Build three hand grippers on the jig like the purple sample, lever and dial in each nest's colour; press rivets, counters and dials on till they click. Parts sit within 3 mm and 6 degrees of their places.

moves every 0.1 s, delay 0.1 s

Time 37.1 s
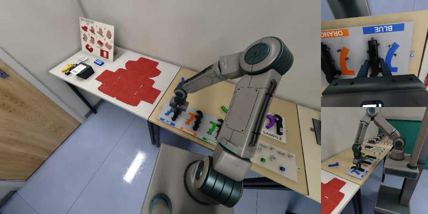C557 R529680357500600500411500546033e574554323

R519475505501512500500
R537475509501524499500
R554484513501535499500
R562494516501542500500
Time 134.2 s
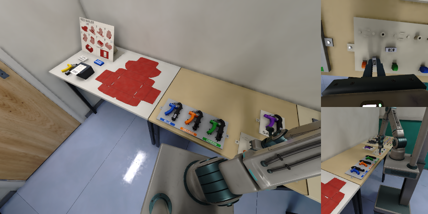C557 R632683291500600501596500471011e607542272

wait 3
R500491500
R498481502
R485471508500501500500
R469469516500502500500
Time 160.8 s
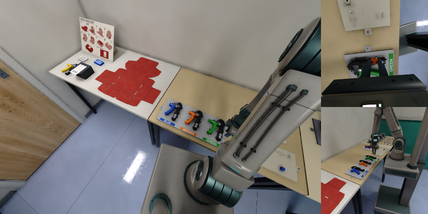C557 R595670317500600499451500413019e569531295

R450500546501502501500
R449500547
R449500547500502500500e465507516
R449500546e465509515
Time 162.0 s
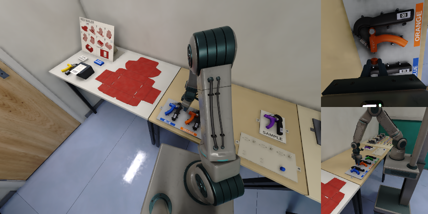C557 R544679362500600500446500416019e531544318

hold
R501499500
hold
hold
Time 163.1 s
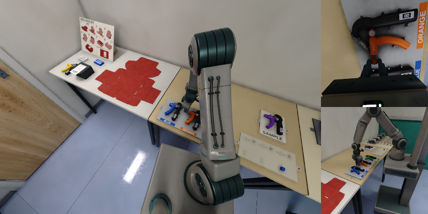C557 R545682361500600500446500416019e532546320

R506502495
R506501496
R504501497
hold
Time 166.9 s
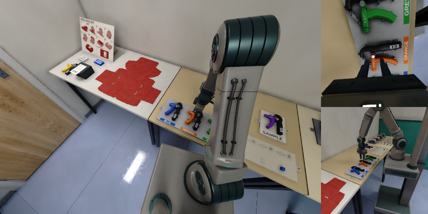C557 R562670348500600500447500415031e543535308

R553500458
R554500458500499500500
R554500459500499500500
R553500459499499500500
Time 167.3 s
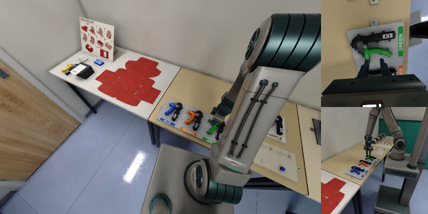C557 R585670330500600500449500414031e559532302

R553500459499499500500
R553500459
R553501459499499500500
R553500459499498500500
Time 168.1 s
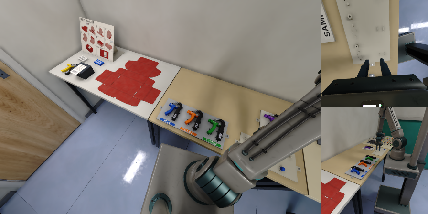C557 R630670296500600500452500412031e589535287

R553500460500499500500
R552501461
R549505463499499499500e531517480
R543510467499498499500e530519482
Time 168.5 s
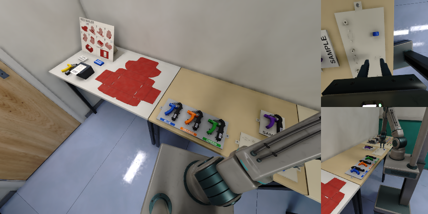C557 R653670279499600501453500412031e602540278

R526515480
R510517493
R501512500
hold
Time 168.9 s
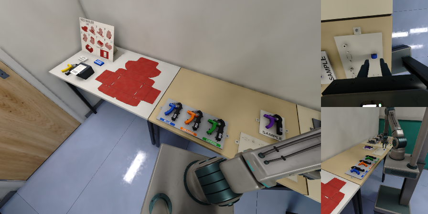C557 R664676270500600500455500411031e612547273

hold
hold
R500506500500500500497
R501512499501501500500
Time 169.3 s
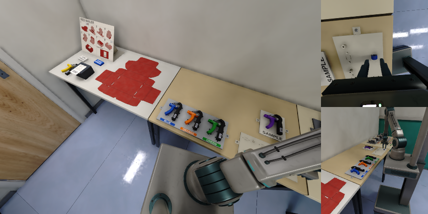C557 R665677270500600500455500411031e612548273

R501514500
R500513500
R499509501
R500505500
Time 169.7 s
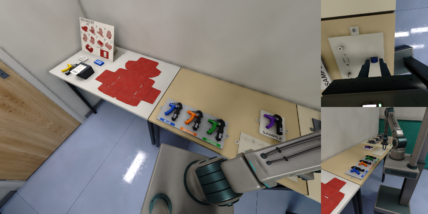C557 R665683270500600501454501411028e616551273

R500502500
hold
R500500500500500500471
hold
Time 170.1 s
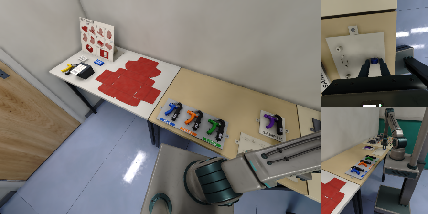C557 R665684270500600501454501411028e616552273

hold
hold
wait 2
R500490500
R497479502
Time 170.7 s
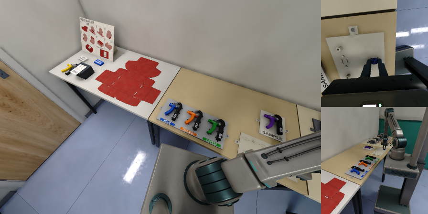C557 R665684270500600501454501411019e616552273

R485469510
R470466521
R456476532500501500500
R446490539
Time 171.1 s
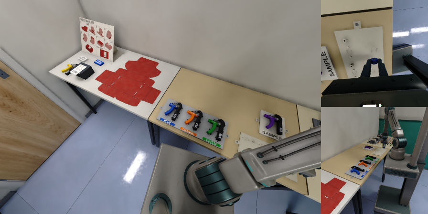C557 R659673274500600501454501411019e607543275

R442499542500501501500
R442500542
R441500541500501500500
R441500541
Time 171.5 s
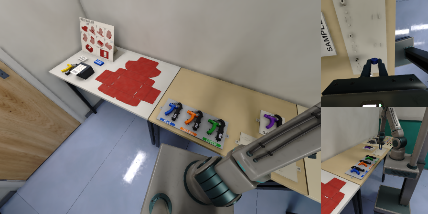C557 R635670291500600500453500412019e592535283

R441500542500501500500
R442500542
R442500542501501501500
R442500542
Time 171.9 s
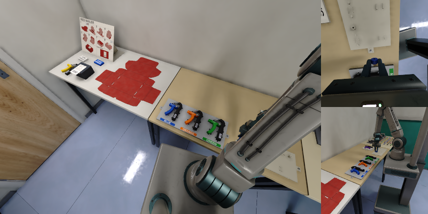C557 R610670309501600500452500413019e577532293

R441500542500501500500
R441500542500501500500
R441500542501501500500
R441499542501501501500
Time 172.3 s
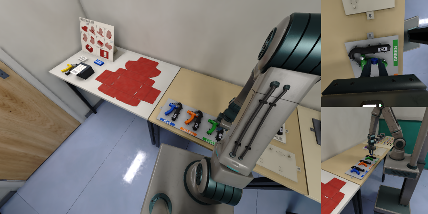C557 R585671326501600500450500413019e559531301

R441499542e462506512
R441500543500501500500e462508512
R442500543e461510512
R441500542501501500500
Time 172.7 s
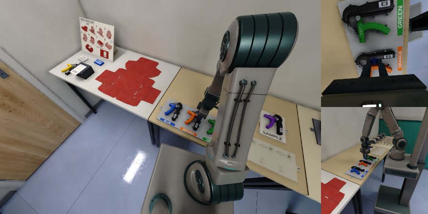C557 R560670343500600500449500414019e542534306

R441500542
R441500542500501501500
R441500542500501501500
R442501541
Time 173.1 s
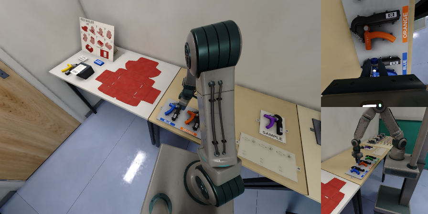C557 R535670361500600500447500415019e526540311

R447507538501501500500
R455515532
R473521520
R490521508
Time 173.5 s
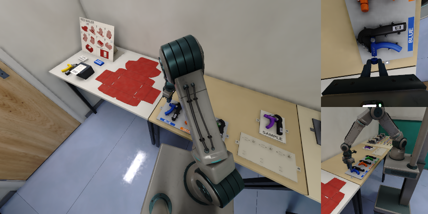C557 R513674377501600499446500416019e512550317

R500513501
R501505499
hold
hold
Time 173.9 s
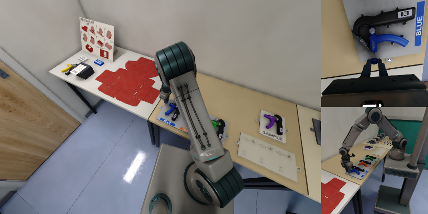C557 R510680379500600500446500416019e510555320

hold
hold
R502504499
R503509498
R505509496
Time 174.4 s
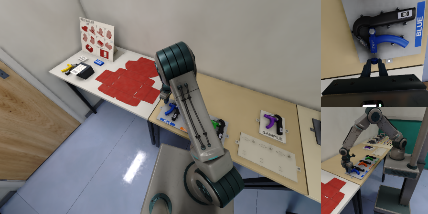C557 R511681378500600500446500416019e510555320

R507505495
R507502495
R506501496
hold
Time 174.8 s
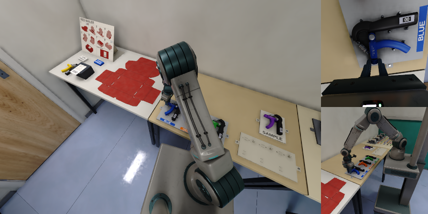C557 R513683376500600500446500416019e511555321

hold
hold
R503500498
R505500497
R506500496
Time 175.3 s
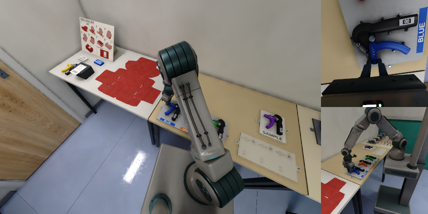C557 R514683376500600500446500416019e512555321

R506500496
hold
R506501497
R504501498
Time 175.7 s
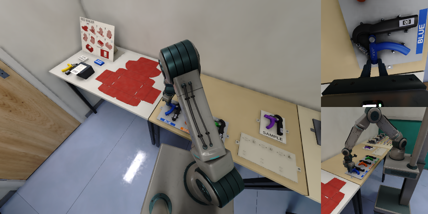C557 R515682375499600501446500416019e513554321

R502501500
R501501501
R500501502
R499500502
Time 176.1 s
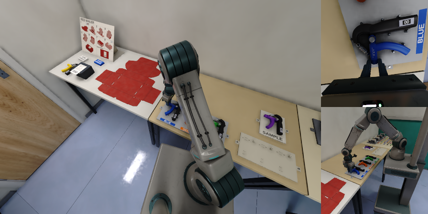C557 R514683376500600500446500416019e512555321

R499500501
R499500500
hold
hold
hold
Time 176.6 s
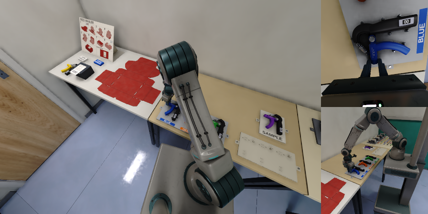C557 R514683376500600500446500416019e512555321

R499501500
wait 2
R499501500500500500510
R499501500500500500507
hold
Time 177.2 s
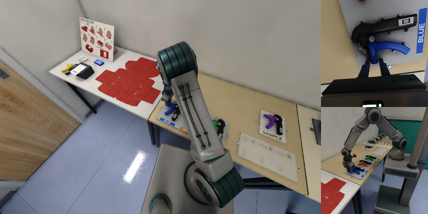C557 R513683376501600499446500416029e511555321

hold
hold
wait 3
R501499500
R502499500
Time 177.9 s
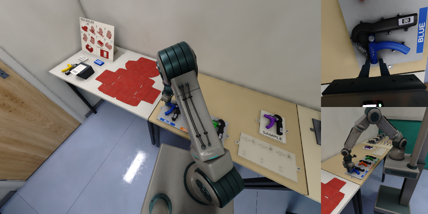C557 R514683376501600500446500416026e511555321

hold
hold
hold
R500491500
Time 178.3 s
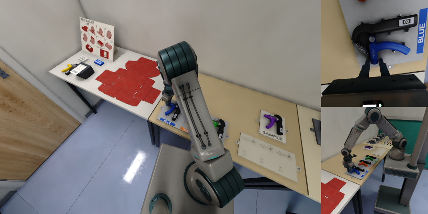C557 R514683376501600500446500416026e512555321

R500479500500500500540
R499461500500500501540
R499448499500500501540
R500440499500500500521
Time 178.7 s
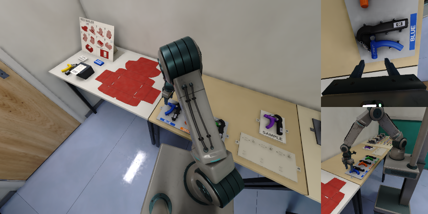C557 R514671376500600500446500416068e513550317

R500442499
R500455500
R500471501
R500487501
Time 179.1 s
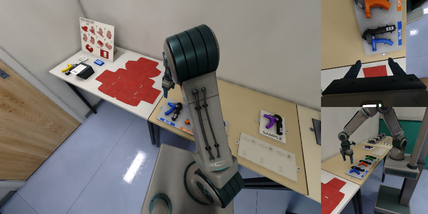C557 R514650376500600500446500416080e515539306

hold
hold
R500500500
hold
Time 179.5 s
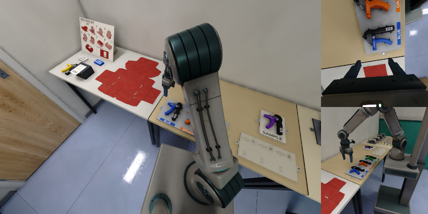C557 R514648376501600500446500416080e516538304

hold
hold
hold
hold
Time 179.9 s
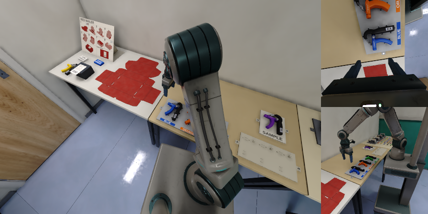C557 R514648376501600500446500416080e516538304

done
